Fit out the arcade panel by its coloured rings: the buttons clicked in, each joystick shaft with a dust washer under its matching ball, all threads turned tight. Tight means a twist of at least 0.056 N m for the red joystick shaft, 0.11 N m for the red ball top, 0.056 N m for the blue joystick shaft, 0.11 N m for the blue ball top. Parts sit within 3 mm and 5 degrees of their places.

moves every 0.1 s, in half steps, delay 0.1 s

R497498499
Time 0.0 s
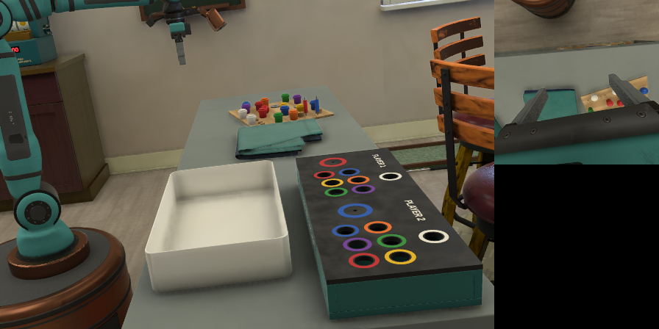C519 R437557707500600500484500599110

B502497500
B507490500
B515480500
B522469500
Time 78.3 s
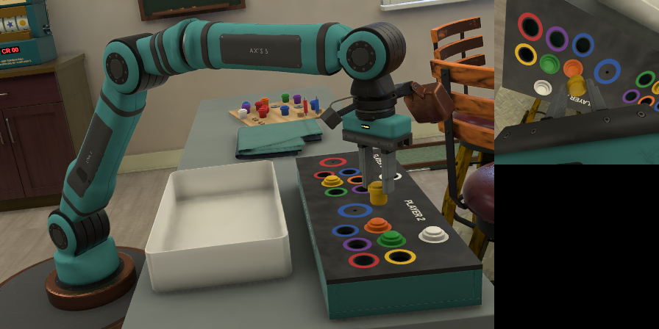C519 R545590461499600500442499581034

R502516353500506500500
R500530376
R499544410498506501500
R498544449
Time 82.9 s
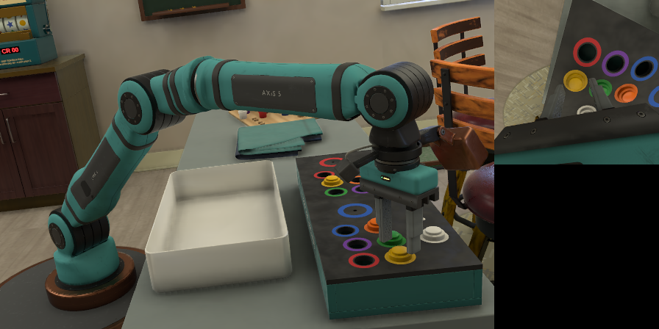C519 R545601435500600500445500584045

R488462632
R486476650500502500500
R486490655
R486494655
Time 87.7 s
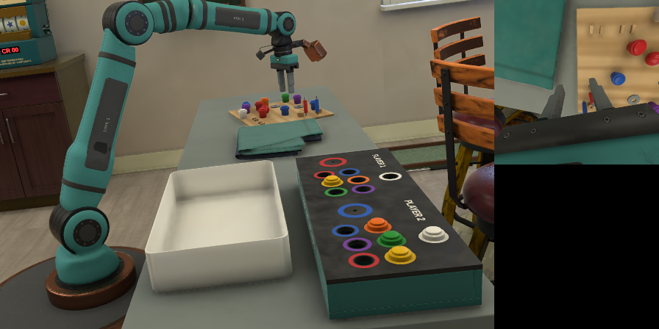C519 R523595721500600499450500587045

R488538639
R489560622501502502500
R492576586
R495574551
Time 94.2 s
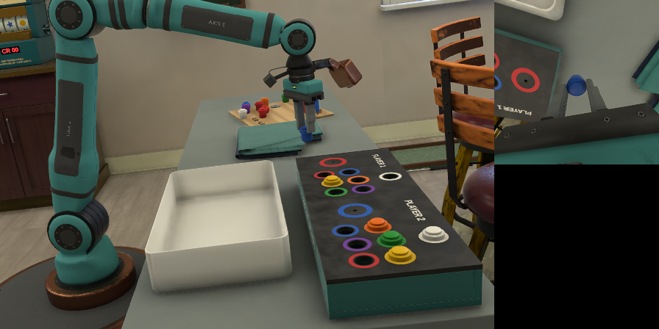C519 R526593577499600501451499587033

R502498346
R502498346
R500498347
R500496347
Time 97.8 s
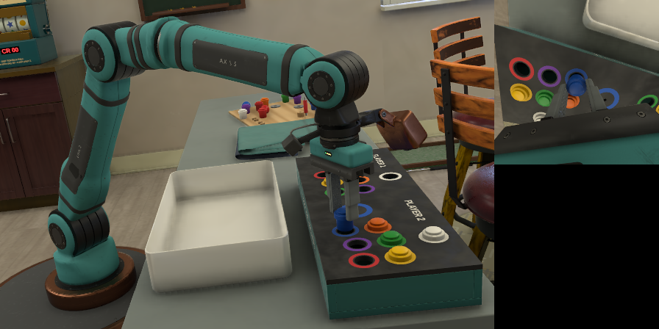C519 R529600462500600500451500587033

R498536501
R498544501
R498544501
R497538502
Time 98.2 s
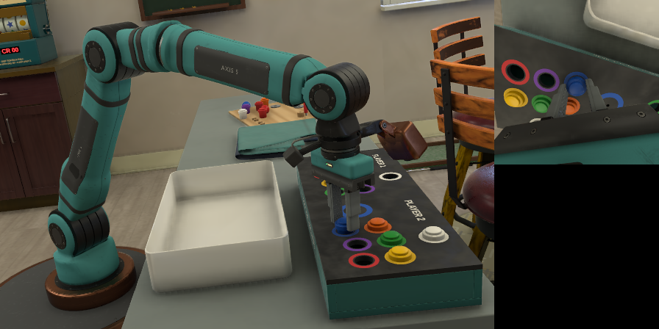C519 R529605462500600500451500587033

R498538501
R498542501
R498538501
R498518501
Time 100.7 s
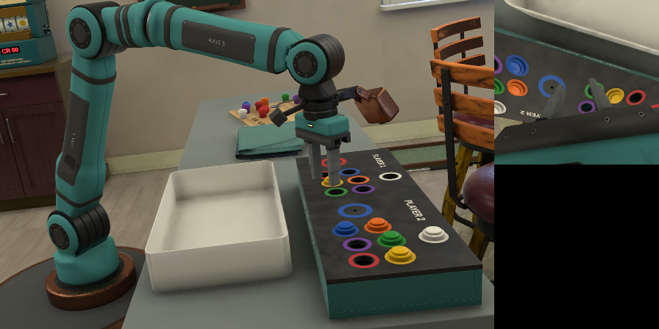C519 R525595496500600500451500587044

R483496657
R483496657
R483498657
R482498655
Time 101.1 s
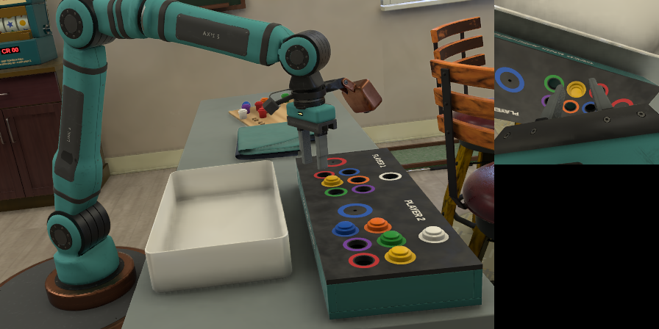C519 R523595520500600500451500587044

R482498655
R482496655
R483496657
R485496656
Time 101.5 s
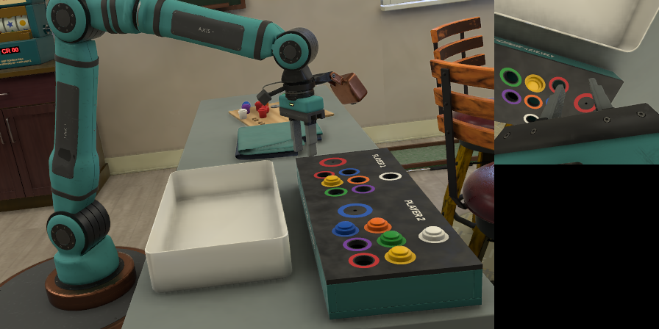C519 R520595544500600500451500587044

R485498656
R484498654
R482498655
R483496657
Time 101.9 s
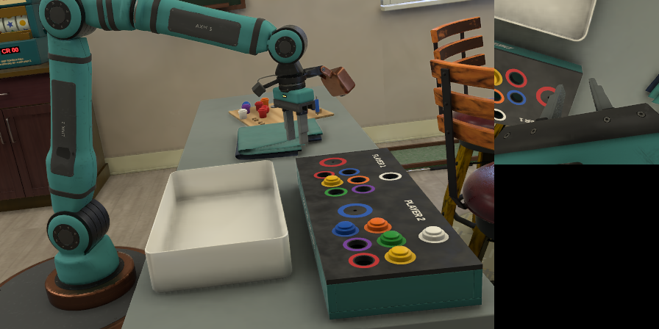C519 R518595568500600499451500587044

R483496657
R483496657
R483498657
R485498656
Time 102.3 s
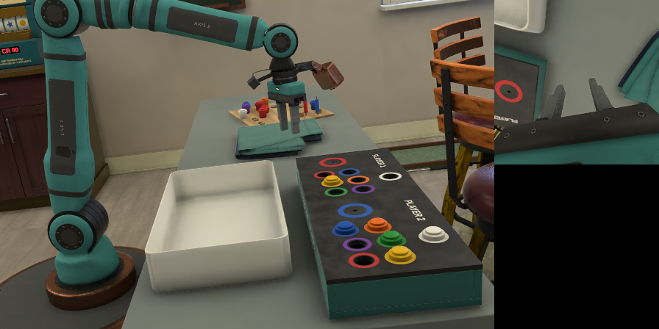C519 R515595593500600499451501587044

R485498656
R485498656
R484496654
R484496654
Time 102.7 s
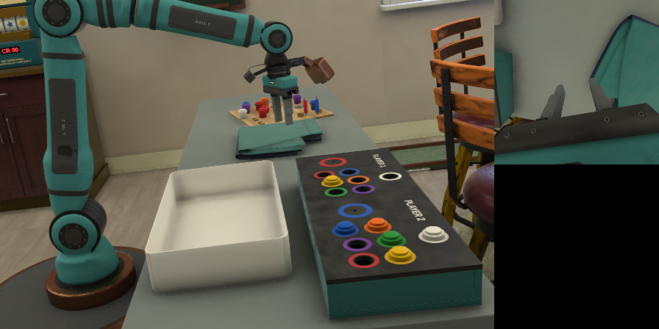C519 R513595617500600499451501587044

R485498656
R485498656
R485498656
R485498656
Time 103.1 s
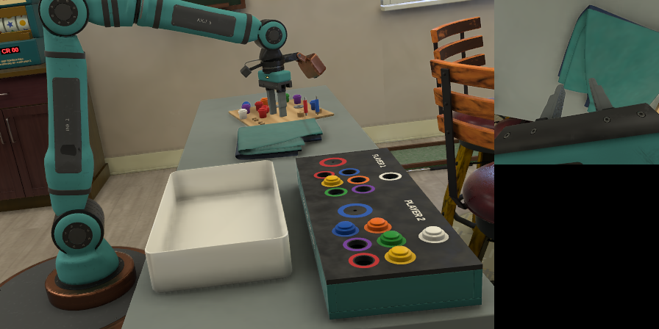C519 R510595641500600499451501587044

R485498656
R485498656
R484498654
R484498654
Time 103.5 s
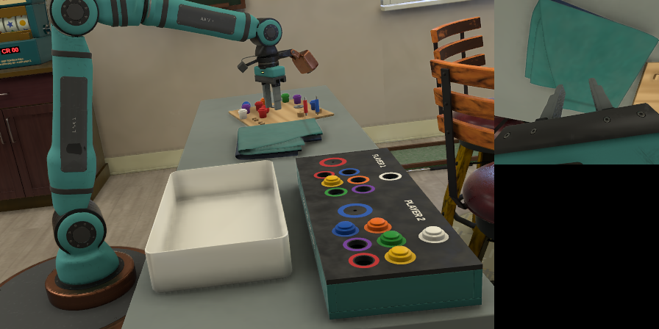C519 R508595665500600499451501587044

R484498654
R485496656
R486498655
R486496655
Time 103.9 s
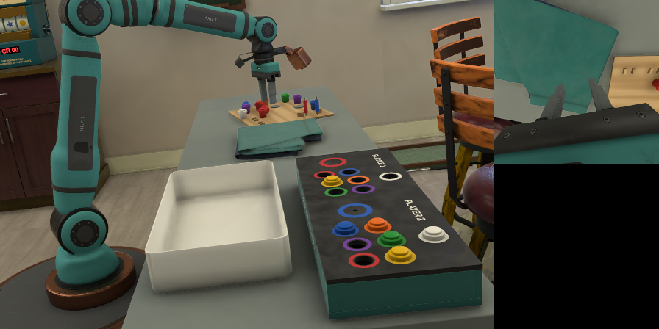C519 R505595689500600499451501587044

R485498653
R483496652
R483498652
R484502651
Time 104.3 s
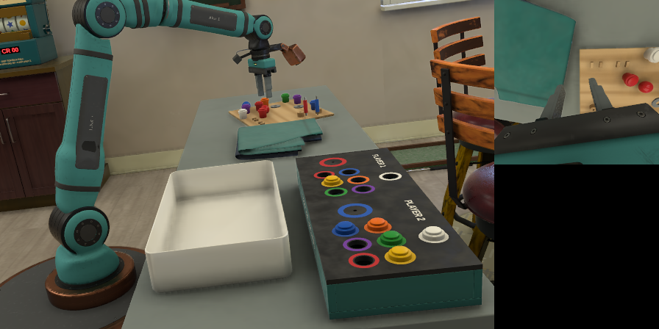C519 R503595713500600499451501587044

R485508653
R485526646
R486550631
R489570603
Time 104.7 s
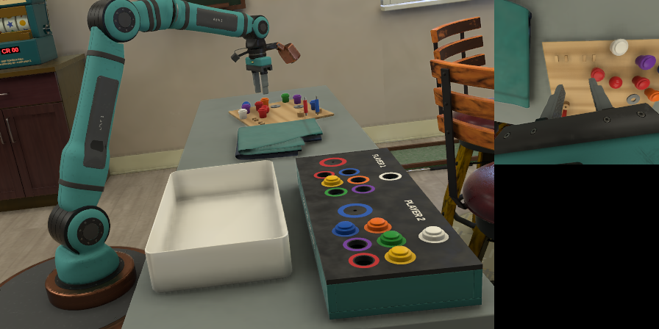C519 R501597737500600499451501587044

R491578566
R494564535
R496538512
hold
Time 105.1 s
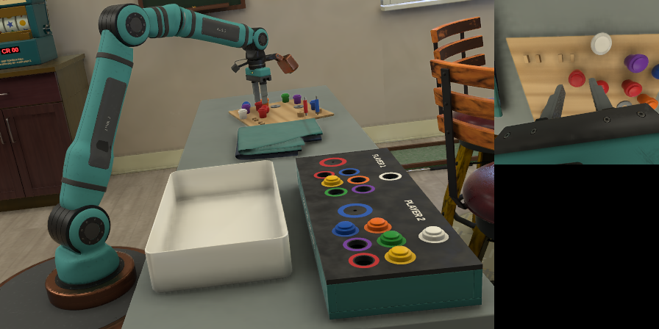C519 R499609748500600499451501587044

hold
hold
R499498498
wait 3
R501496494
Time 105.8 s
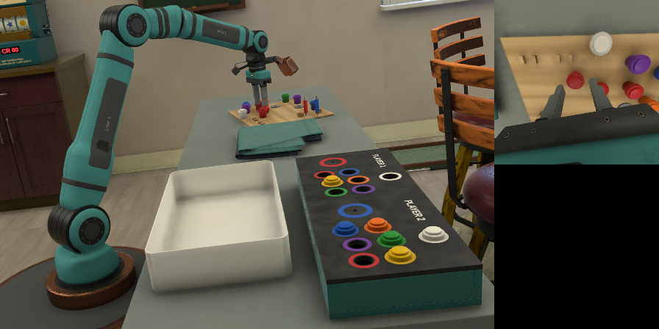C519 R499610749500600500451500587044

R500496493
hold
hold
hold
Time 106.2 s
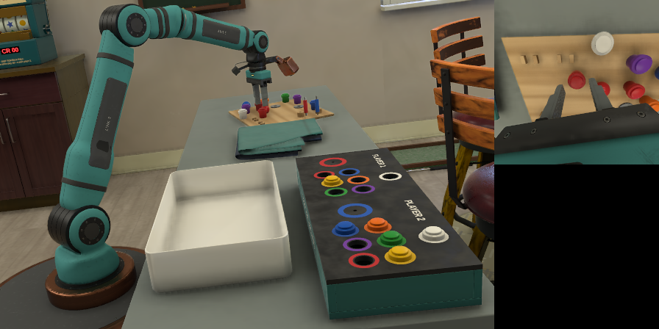C519 R499610748500600500451500587044

R499498498
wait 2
R499510498
R499522498
R499532498
R499530498
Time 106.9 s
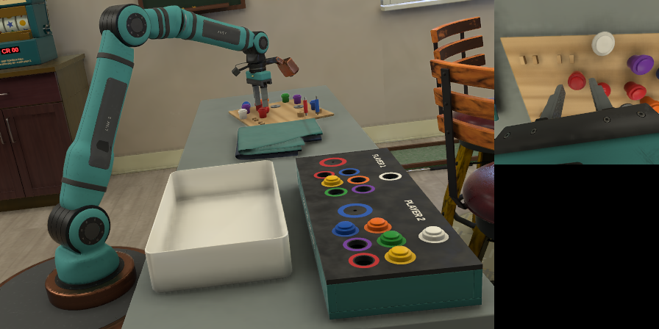C519 R499611748500600500451500587044

R499520498
hold
hold
hold
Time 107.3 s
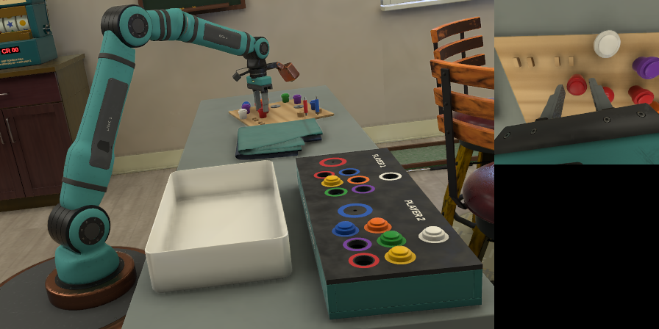C519 R499616748500600500451500587044

R499498498500500500460
R499498498500500500460
R499498498500500500460
hold
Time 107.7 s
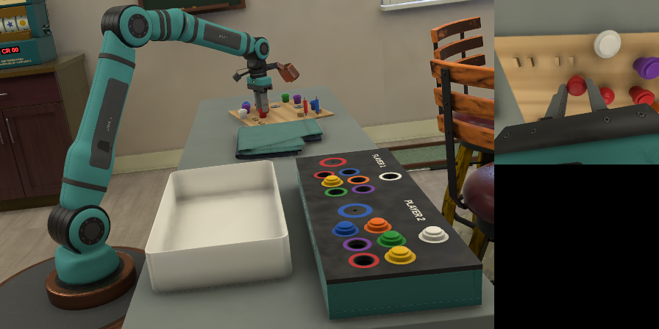C519 R500616748500600500451500587034

R499484498
R498458497
R499424484
R500396460
R506388429
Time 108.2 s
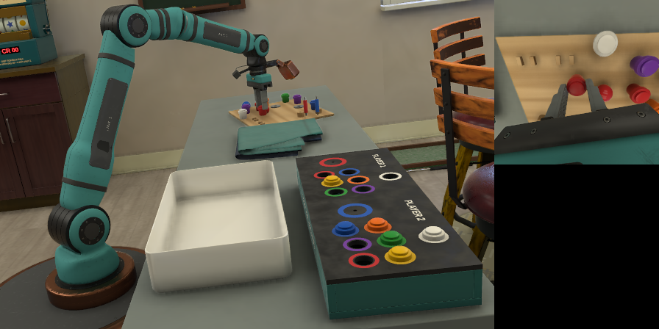C519 R499612748500600500451500587033

R509402396
R511426371
R511452356
R512470346
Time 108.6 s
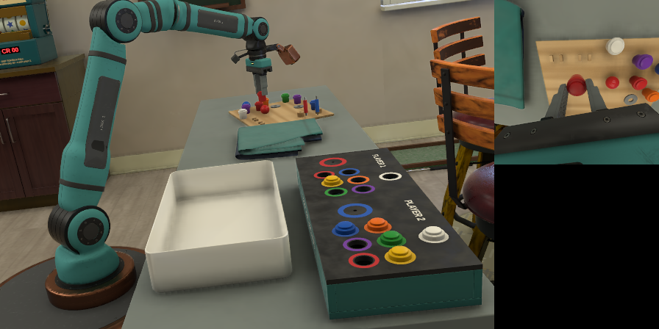C519 R501597735500600500451500587033

R512484344
R511492342
R511496342
R511496342
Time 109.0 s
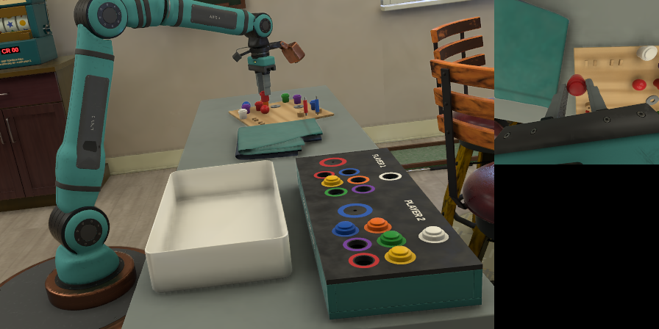C519 R503594711500600500451500587033

R511496342
R513496341
R513496341
R514498343
